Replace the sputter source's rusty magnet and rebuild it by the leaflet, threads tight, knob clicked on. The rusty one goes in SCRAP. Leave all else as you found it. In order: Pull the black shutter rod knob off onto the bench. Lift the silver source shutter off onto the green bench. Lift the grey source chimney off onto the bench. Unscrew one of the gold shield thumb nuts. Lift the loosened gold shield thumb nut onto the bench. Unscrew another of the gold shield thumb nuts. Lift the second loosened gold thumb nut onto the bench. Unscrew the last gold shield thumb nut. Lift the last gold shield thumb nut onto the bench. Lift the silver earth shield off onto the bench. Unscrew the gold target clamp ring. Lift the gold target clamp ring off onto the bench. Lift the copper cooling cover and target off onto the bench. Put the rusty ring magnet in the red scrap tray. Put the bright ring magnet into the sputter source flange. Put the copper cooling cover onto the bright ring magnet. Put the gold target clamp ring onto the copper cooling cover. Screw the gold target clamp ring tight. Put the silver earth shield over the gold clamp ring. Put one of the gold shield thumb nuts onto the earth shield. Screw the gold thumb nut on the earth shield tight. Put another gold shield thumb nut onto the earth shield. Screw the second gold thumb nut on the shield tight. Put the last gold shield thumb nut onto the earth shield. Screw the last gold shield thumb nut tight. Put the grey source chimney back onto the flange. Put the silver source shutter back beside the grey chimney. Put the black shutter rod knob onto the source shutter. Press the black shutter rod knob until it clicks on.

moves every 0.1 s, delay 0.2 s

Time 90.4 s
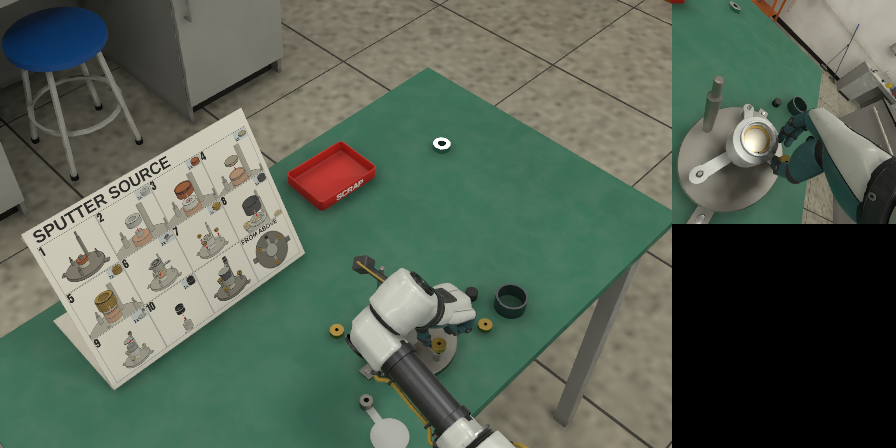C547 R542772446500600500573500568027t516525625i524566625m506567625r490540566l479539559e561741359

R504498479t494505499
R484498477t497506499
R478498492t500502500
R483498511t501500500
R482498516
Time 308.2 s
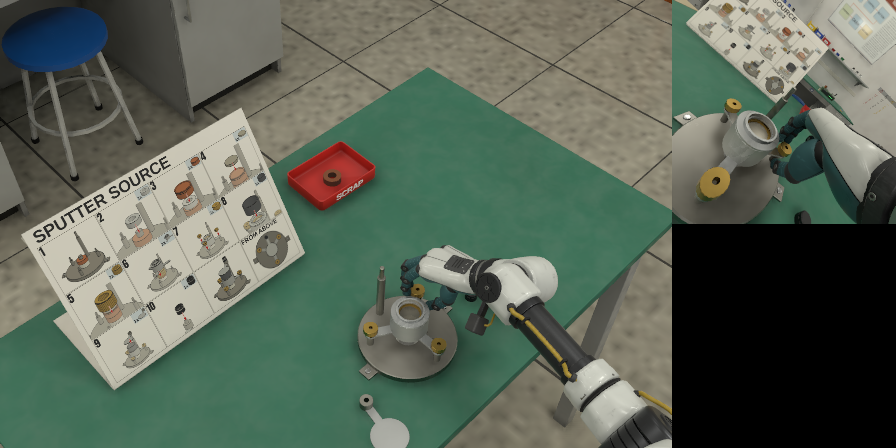C547 R538774467472594521424465555030t516526624i524569626m507574626r490540566l479540559e596728369

R485485519t499500500i498492499m500498500
R477486501i499496499m500501500
R483493482i500499500m500502500
R485498477i500501500
R484499480t506500500
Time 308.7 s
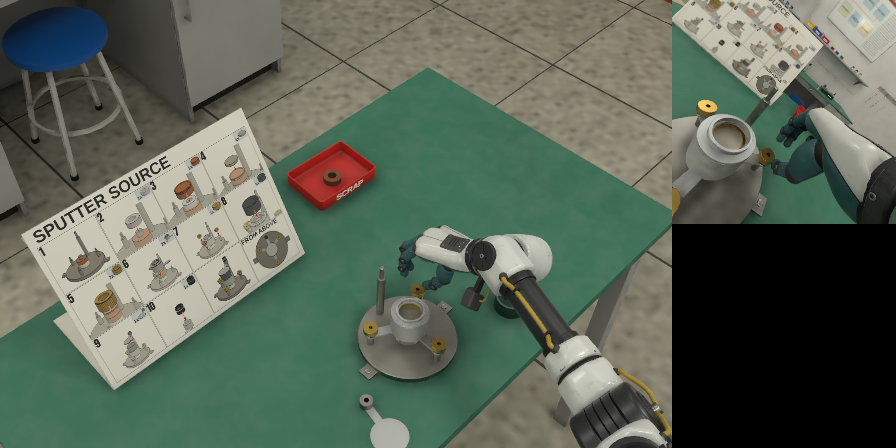C547 R536771473473594520424466556026t512526624i523567625m506567625r490540566l479540559e588725375

R498505480t509504500
R516511482t508507499
R520509496t502503500
R512502510t499501500
R513501514
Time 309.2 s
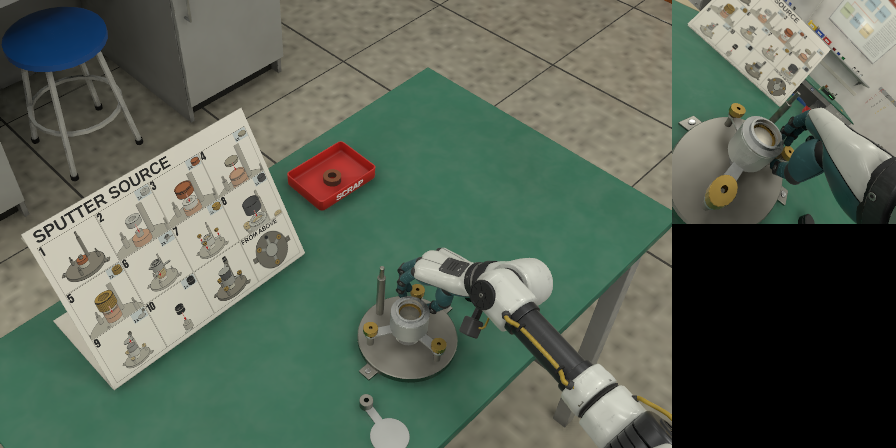C547 R536773464472594521424466556030t517525624i523568625m507572626r490540566l479540559e596730367

R514500512m499493499
R500493515t499499500m499493498
R485487518i498493499m500494499
R481488505i499494499m501500500
R489493489i500499500m500502501
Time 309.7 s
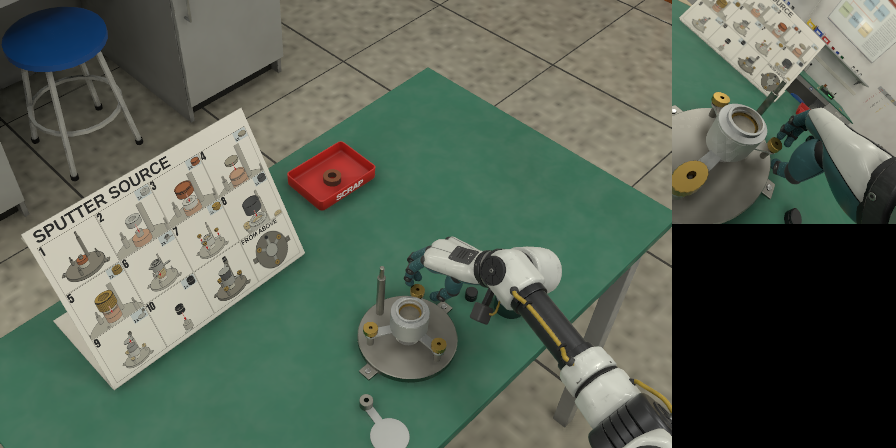C547 R538772471472594520424466556028t515526624i524570626m506567625r490540566l479540559e594726372

R488496483t502504500
R483496486
R485497491t508506500
R491498497t507510499
Rt505510499
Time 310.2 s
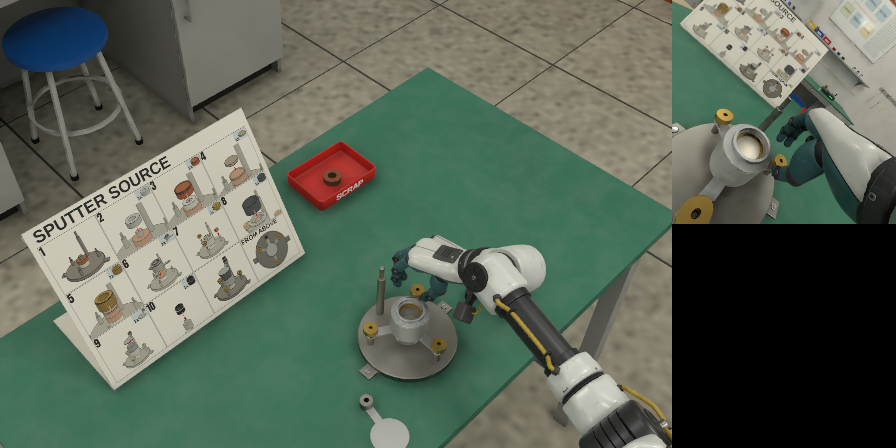C547 R532770468473594520424466556036t511517625i524568625m506568626r490540566l479540559e590729371

Rt502507499
Rt499501500
Rt497497500
R501497497
R502498497t497496500
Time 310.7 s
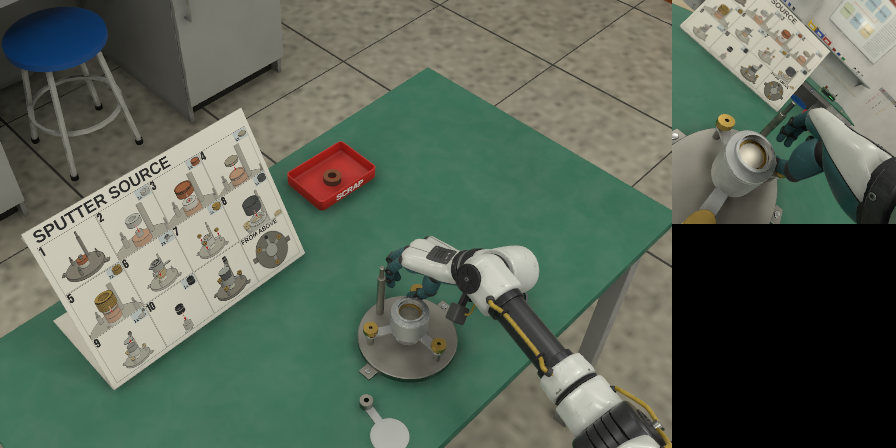C547 R530771468472594520424466556023t518529624i524568625m506568626r490540566l479540559e589729371

Rt497496501
Rt496495501
R501498499
Rt495494500
R509503494t495494500
R522509484t495494500
R525510486t495495500
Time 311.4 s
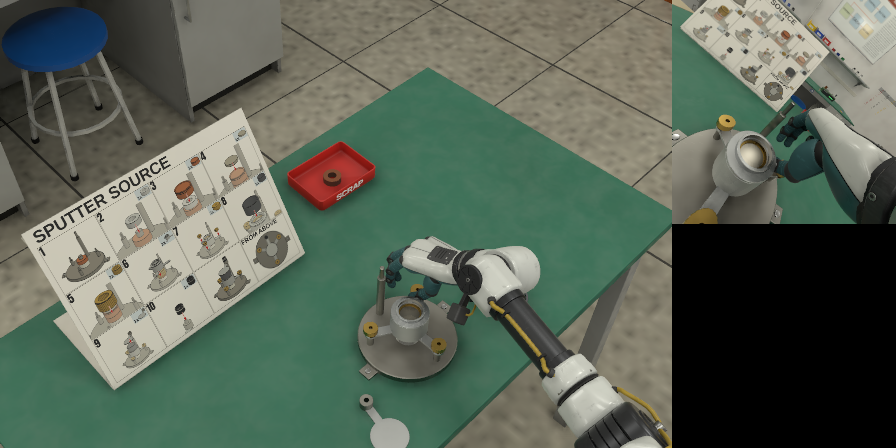C547 R530770468472594520425466556025t517528624i524568625m506568626r490540566l479540559e590729371

R514506500500500500500t500499501
R510503511t502502500m500494498
R513503511t503503500m500492498
R511501511m500492498
R499498513m500494499
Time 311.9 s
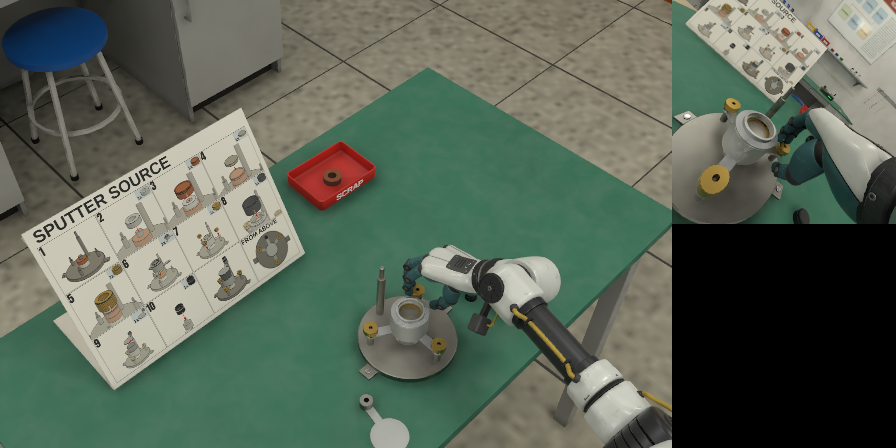C547 R538773466472594521425465555033t513523625i524569626m507573626r490540566l479540559e597728369

R489497510497499496500i498495499m500499500
R489498503495496491500t500501500m500502501
R491497497493493487500
R493497495492492486500i500501500
R494496494491492486500t500505500i501496500m500495500
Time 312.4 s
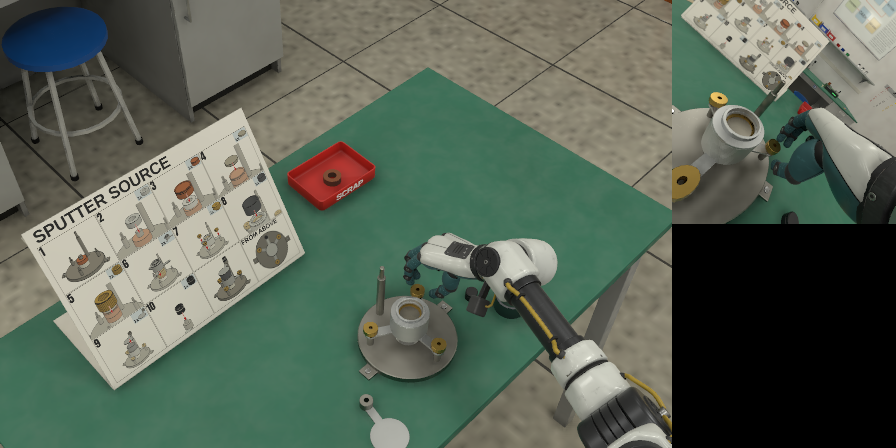C547 R538773471477596517421471555027t515525624i523567625m507567625r490540566l479540559e589725374

R495497494491492486500i501496500
R497497495494494489500t500505500i500496500m500494500
R498498496497497494500t500505500i500502500m500499500
R500498497t501507498i499498499m500496498r500500499
Rt502515495i499493498m499492496r500500497l500500498
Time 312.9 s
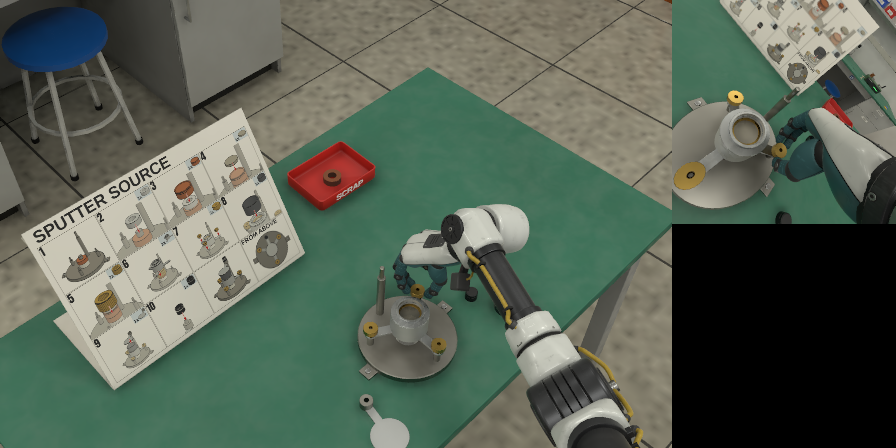C547 R536773469499600501411498545020t515529625i524564625m507563626r490540566l479540559e574719381

Rt503520492i499490497m499488495
Rt502516495i499492498m499489496r500500497l501500497
Rt501512497i499495499m500491497r500500497
Rr500500497l501501498
Rt501513496r500500497l500500498
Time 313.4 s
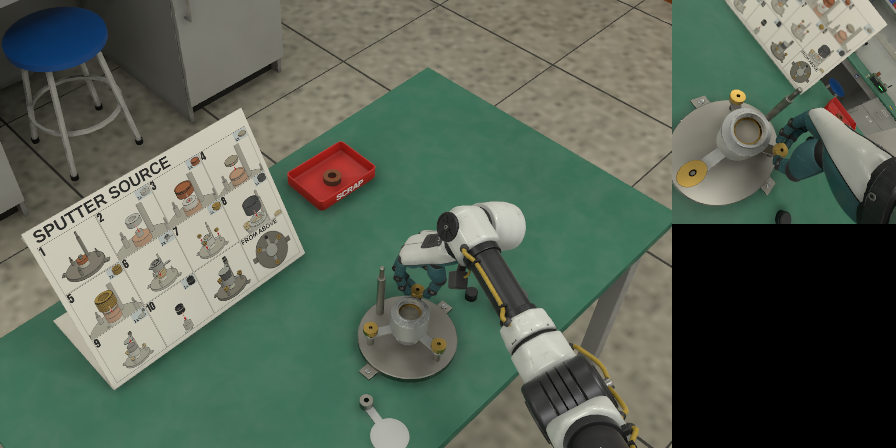C547 R536773469500600500411500545016t515532624i524563625m506563625r490540563l479540557e573719382

Rr500500497l500500498
hold
Rr500501498l500501498
hold
R499497497
Rr500501499l500501499
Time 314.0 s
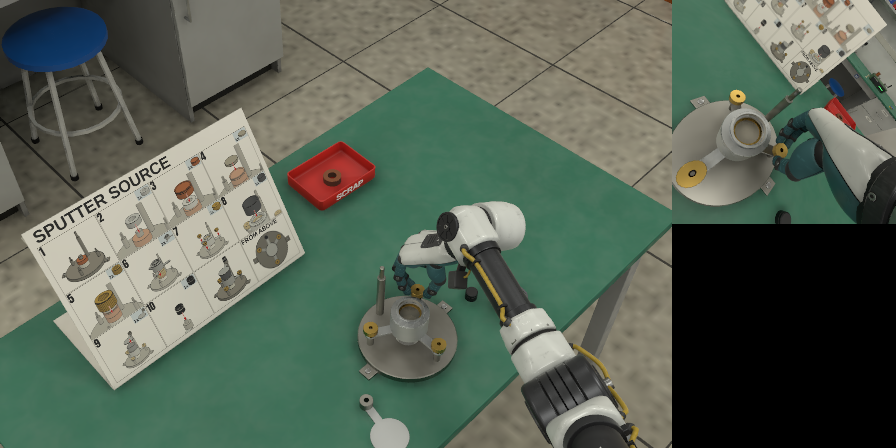C547 R536773469500600500411500545017t515531624i523563625m506563626r490540558l479541552e573719382

hold
Rt502515495i499494498m499491496r500501499
Rt502517494i499493498m499490495r500501499
R499497498500501500500t502519494i499492498m499489495
R499497498500505500500m500489495r499501499
R499497498500509500500t502519493r499501499
R499497498500512500500t502513496i499496499m500492497
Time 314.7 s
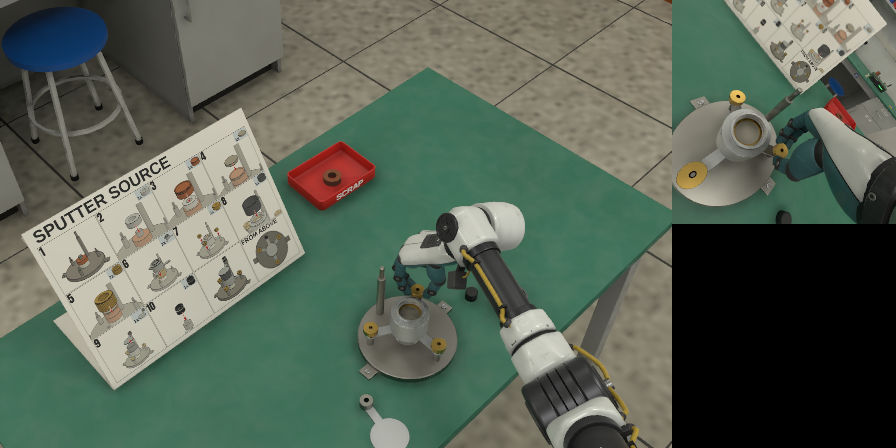C547 R536773469501600500411500546016t515531624i523562625m505563625r490542556l478542551e573719381

R500497498501513500500t503515495i499495498m500491496
R500497498501512500500t504517494m500490496
R500497498500512500500t505519494i499494498m500488495
R500497498500509500500m499488495
R500498498500498500500t506519494
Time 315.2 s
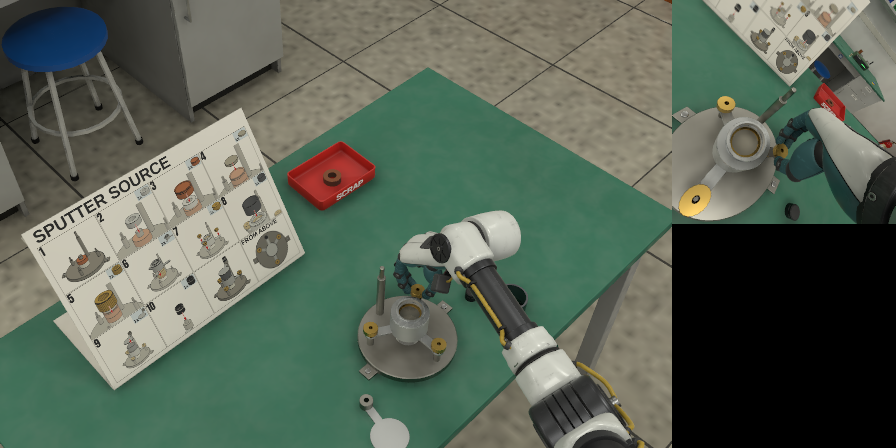C547 R536773469500600500423500563016t512531624i523562625m507564625r490543556l478542551e575724377

hold
hold
hold
hold
R500497498500505500500
R500497498500510500500
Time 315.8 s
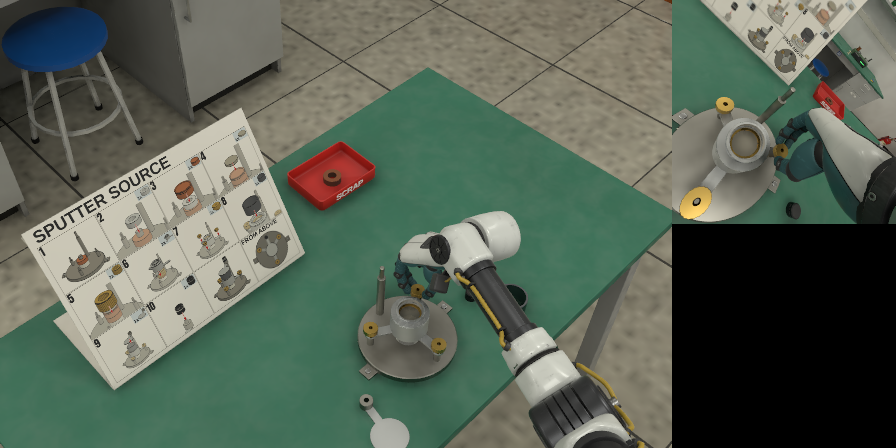C547 R536773469500600500423500564016t513532624i524562625m506563625r490543556l478542551e575725377

R500498498501511500500
R500497498501511500500t508518494i498493498
R500497498500512500500
R500498499500511500500
R500498499500508499500
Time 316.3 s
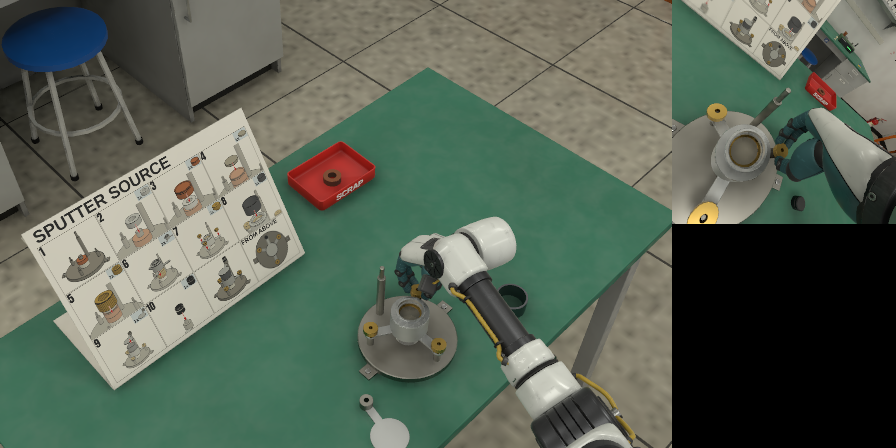C547 R536773468500600500434500575015t512532624i524562625m506563625r490543556l478542551e576727375

R500498498500496500500
hold
hold
hold
hold
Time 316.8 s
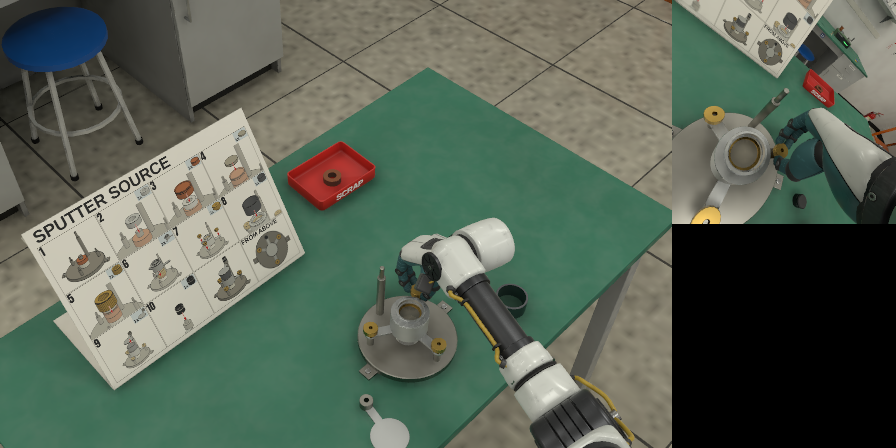C547 R536773469500600500436500577015t514532624i523562625m506563625r490543556l478542551e576728374

R500497498t504509498i499496499m500494498
Rt500499500i500499500m500499500
R500497498t500498500i500502500m500502500
R500497498t500496500i500504500m500504500
Rt501493500i500508500m500507499r500499502l500499501
Ri500508500m501507499r501497503l500500503
Ri500504500m501504500r500499506l500499504
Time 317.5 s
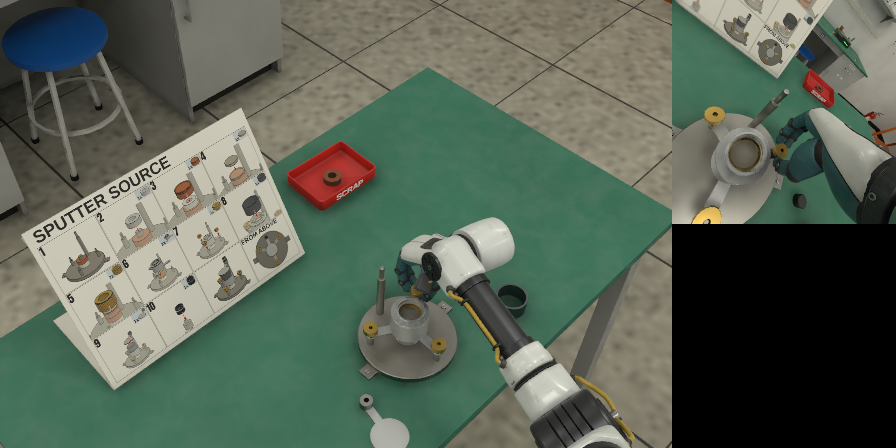C547 R536773468500600500436500577021t513529624i524565625m506566626r490543556l478542551e576728374

Rt501498500m500501500r500499504
R500498499m500499500l501498504
Rm500499500r500500502
R500498499r500500502l501499503
Rr500500502
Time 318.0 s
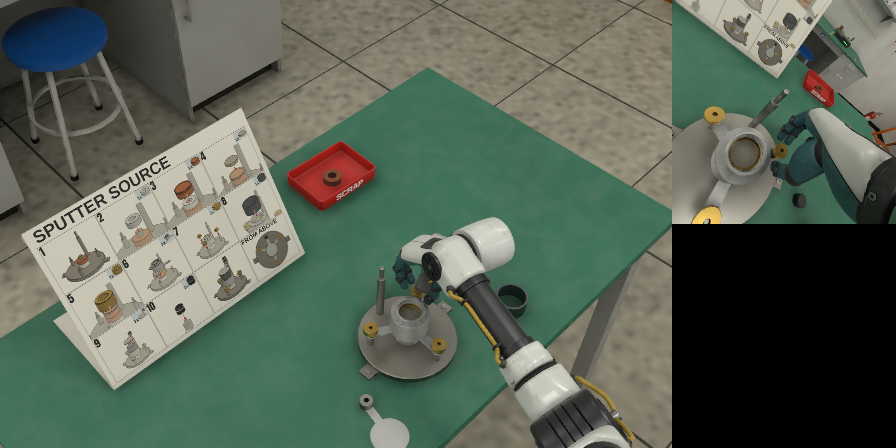C547 R536773468500600500436500577034t515523624i524571625m506572625r490540562l478540556e576728374

Rr500500502
Rr500500502l500500501
R499492499t500487500i500513500m500513500
R499483499t500484500i500516500m500516500
R507480499500501500500t500487500
R520485498500503500500
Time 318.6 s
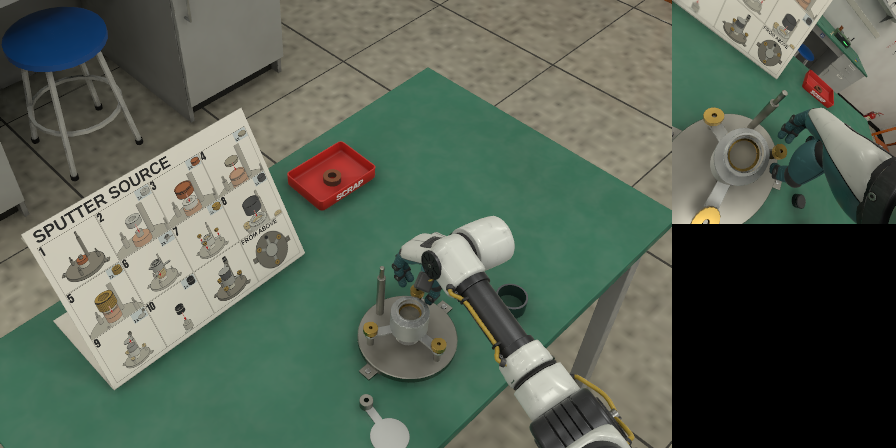C547 R536771469500600500436500577048t515516624i524579625m506579625r490540566l479539560e576728375

R534495499500505500500
R544503500500506500500
R550509500500506500500
R551511500500507500500
R550510500500507500500
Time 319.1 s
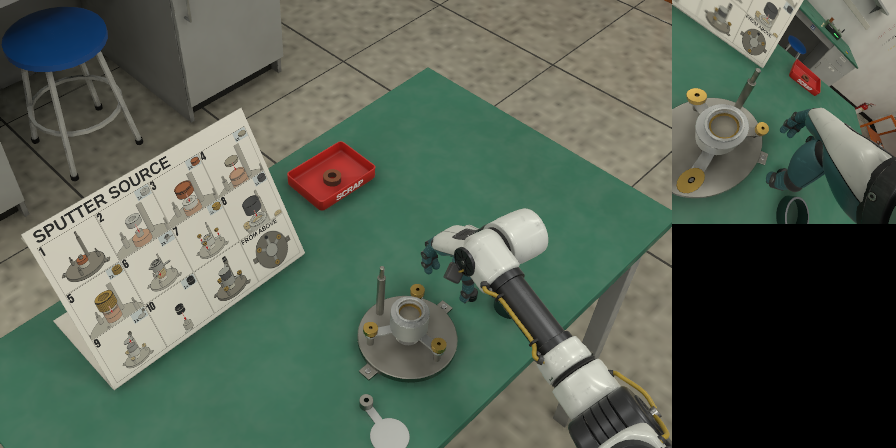C547 R551768469500600500442500582065t515506624i524587625m506587625r490540566l479539560e588726374

R546509499500507500500
R539507499500505499500
R529505499500504499500
R517502499
R507500499501501500500
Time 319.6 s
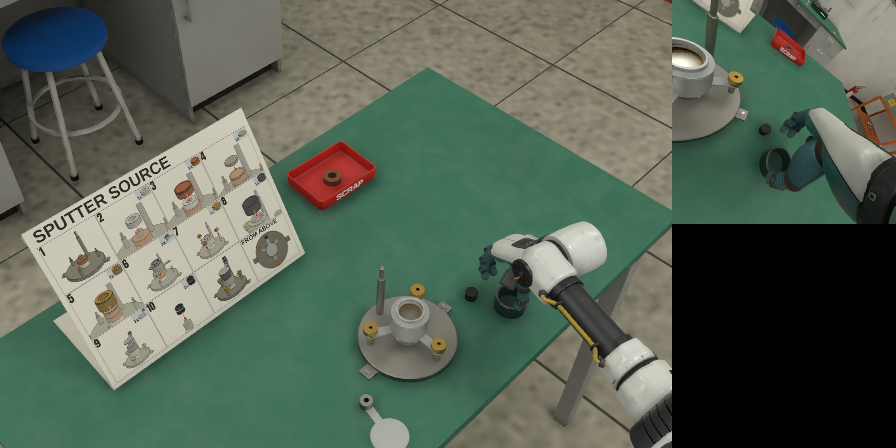C547 R574774470500600500451500587065t515506624i524587625m506587625r490540566l478539560e605721371

R501499499
hold
hold
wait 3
R499505499
R499512499499500500500t500507500i500494500m500495500
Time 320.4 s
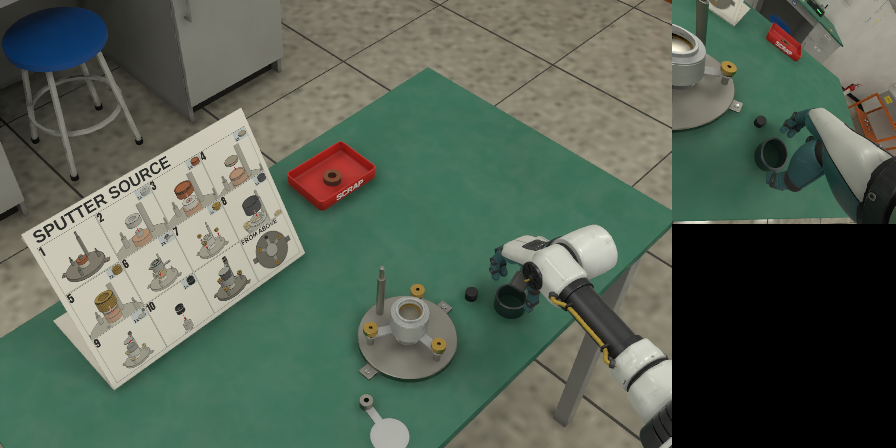C547 R578775470500600501453500588065t515506624i524587625m506587625r490540566l479539560e607720371

R499515498
R500512498t500506500i500494500m500495500
R500507498t500505500i500495500m500495500
Ri500499500m500495500
Rt500501500m500499500
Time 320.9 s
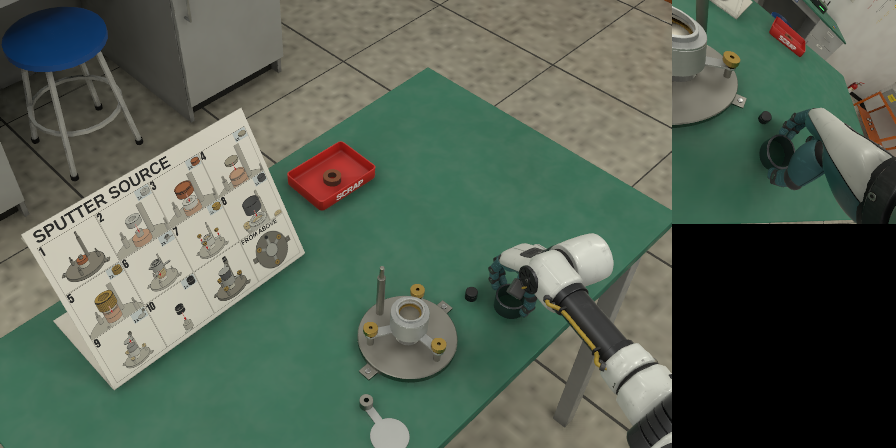C547 R577781470500600499453501588054t515513624i524581625m506582625r490540566l478539560e604722371

Rt500507500i500497500m500498500r500500499l500500499
Rt501514499i499493500m500495499r500500497l501500497
Rt501517497i499491499m500492498
Rr500500497l501501497
Rt501517497i499490499m500490498r500500497
Rl500500498
Rt501518497r500500497l500500498
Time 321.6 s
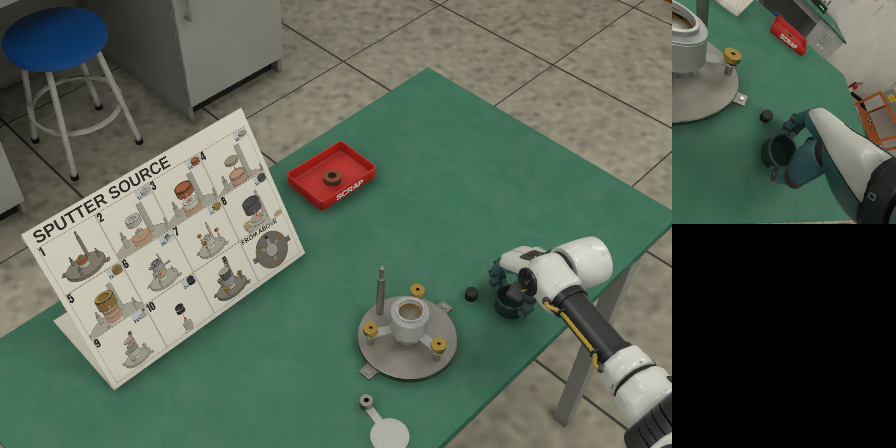C547 R578782470500600500453501588049t515515624i524579625m506580625r490540563l479539557e603723371

R499496499l500500498
R499486499
R497475498r500501498l500501498
R486468493501503500500
R472467487500506500500
R459469483500509500500r500501499l500501499
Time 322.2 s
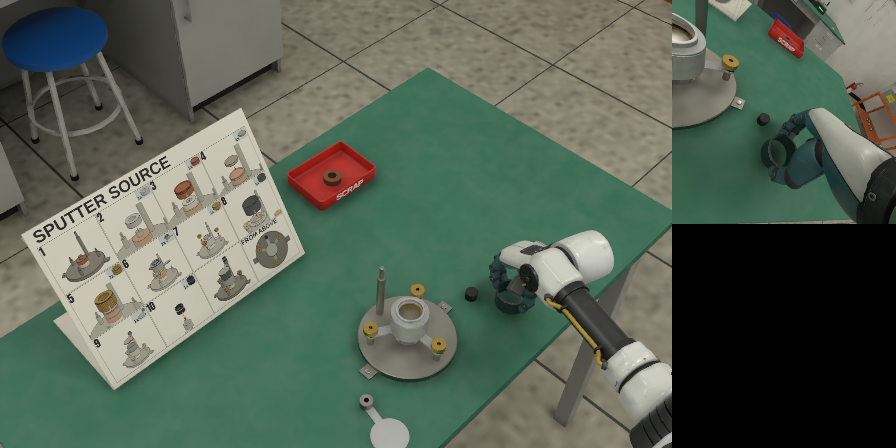C547 R577777470500600500453500588049t515515624i524579625m506580625r490540558l478540553e606721371

R451472482500510500500
R448475481500511500500
R449475481500511500500r499502499
R450475481500511500500
R451476482500510500500
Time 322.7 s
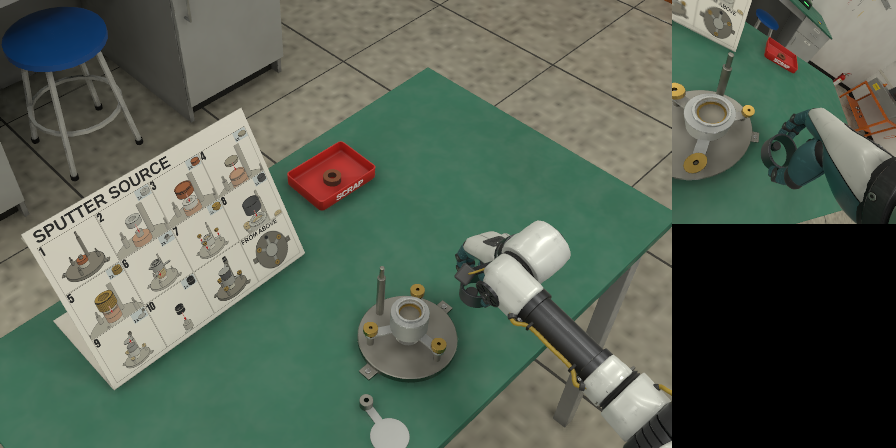C547 R557763462500600500467500594049t515515624i524579626m506580625r490541557l478542551e601727368

R456484483499509500500
R464494486499507500500
R479506491500504500500
R491512495
R499510498
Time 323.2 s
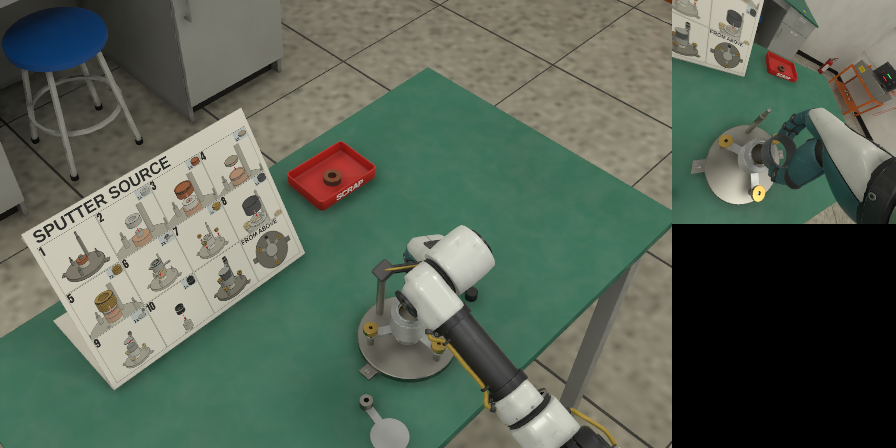C547 R533754454500600500484500599049t515515624i524579626m506580625r490543556l478542551e575736366

R500503499500500500500
hold
R499497498
hold
hold
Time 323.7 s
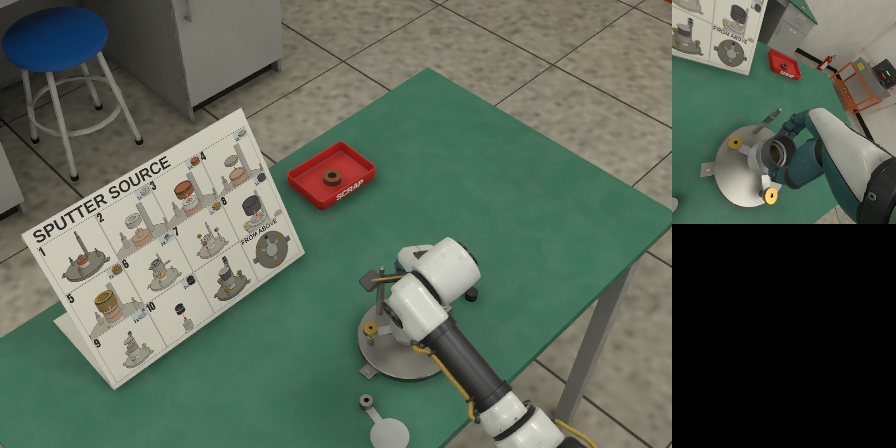C547 R531759453500600500486500599049t515515624i524579626m506580625r490543556l478542551e573738363

hold
hold
R500500499
R500502499
R500503499
R500502499
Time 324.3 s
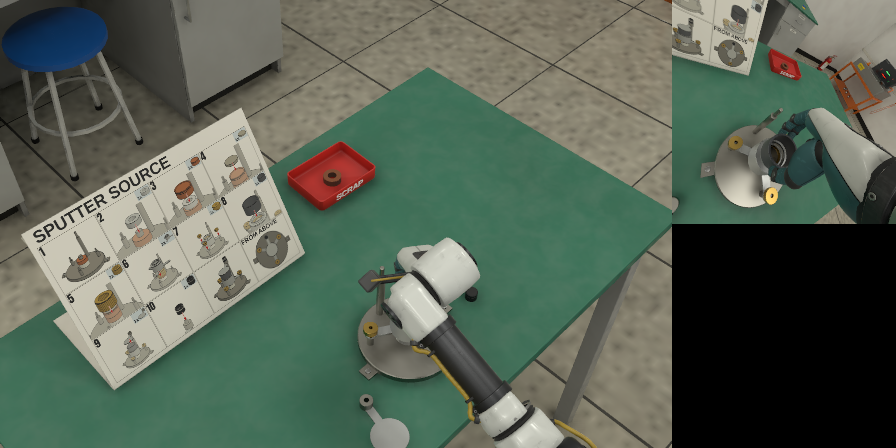C547 R531759453500600500486500599049t515515624i524579626m506580625r490543556l478542551e573738363

R499502498
R499502498
R500501499
hold
hold
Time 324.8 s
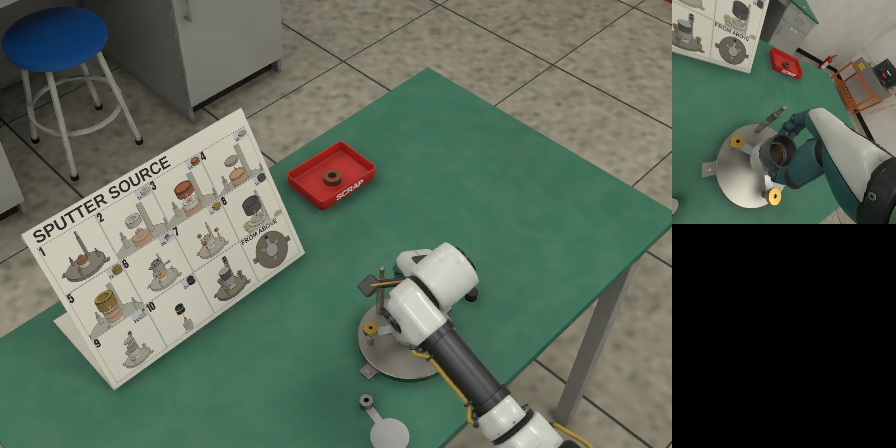C547 R531761453500600500486500599049t515515624i524578626m506580625r490543556l478542551e572739363

Rt500509499i500495499m500496499
R500498499t499500500i500499500m500499500
Rt500498500i500502500m500502500
R500498498t500496500i500504500m500504500
Rt500493500i500509500m500509500r500499502l500499501
Rt500493500m500506500r501497503l500500503
Rt500496500i500504500r500498506l500499503
R500496499r500499504l501497504
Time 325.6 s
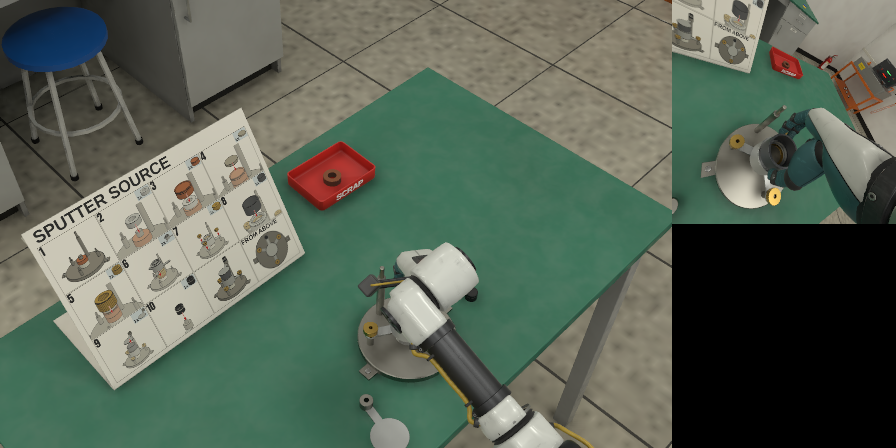C547 R531761453500600500486500599059t515510624i524584626m506585625r490543556l478541551e573739363

R500488499l501498505
R499478498t500507500i500494500m500494500r500500505l501499505
R497470495500499500500t500513500i500488500m500488500
R494470490500497500500t500512500i500488500m500488500
R487488477500491500500t500511500i500488500m500488500
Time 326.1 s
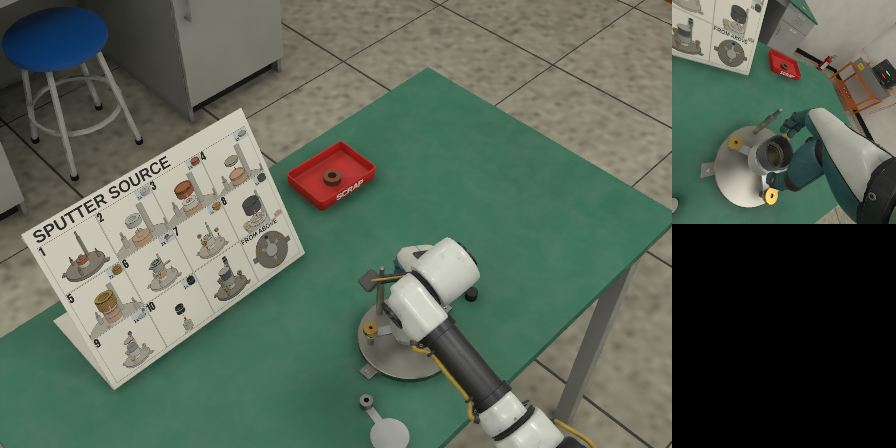C547 R531757453500600500486500599063t515507624i524586626m506586625r490540563l479539558e572738364

R479510463500486500500t500501500i499498500m500499500
R475522456500484500500t501507499i499496499m500497499r500500498l500500498
R475523456500483500500t500503500i500498500m500497500r501500500l500500499
R476525458500484500500t501500500i500499500m500499500r500500501
R477528460500485500500t500505499i500496499m500497499r500500499
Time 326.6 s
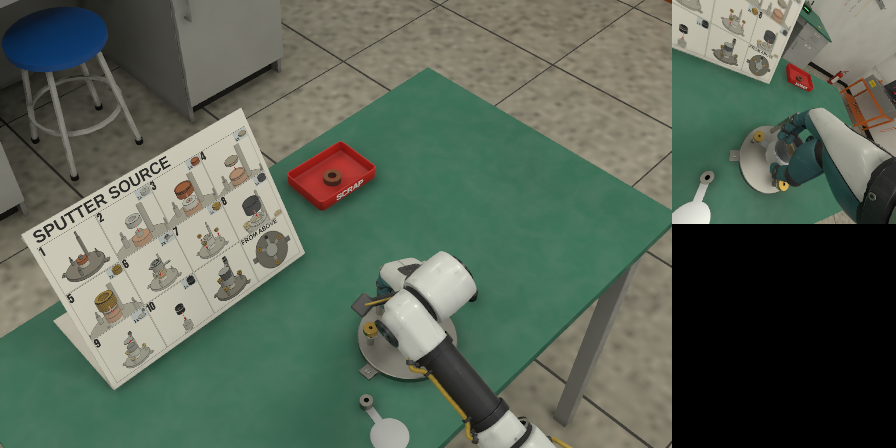C547 R523755440500600500469500595037t515521624i523572625m506573625r490540566l479539559e572742357

R482532470500488500500t500499500i500499500m501500500r499500500l500500501
R488535480499492500500t500506500i500497500m500497500r500500499l501500500
R494531489t501511498i499495499m500495499r500500497l501501498
R498523495t500499500i500501500m500500501r500500501l500500501
R500512498m500502501l500500501
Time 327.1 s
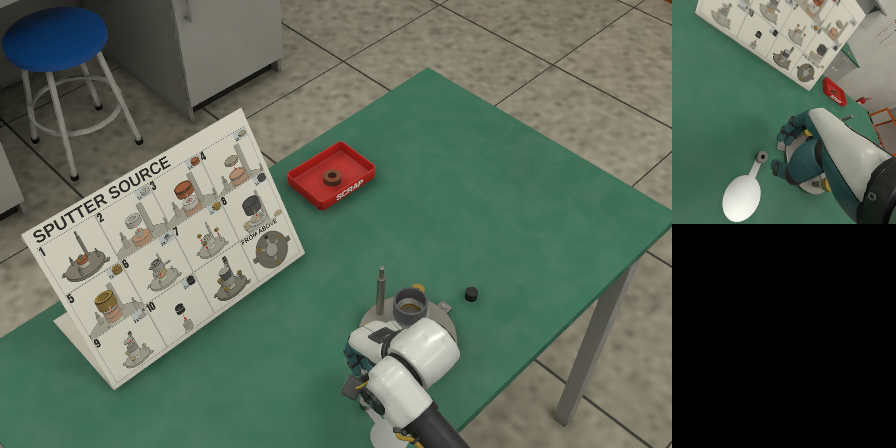C547 R513772423500600500447500585029t515525624i524569625m507570625r490540565l479539559e568750341

hold
hold
hold
hold
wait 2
R499504499501499500500
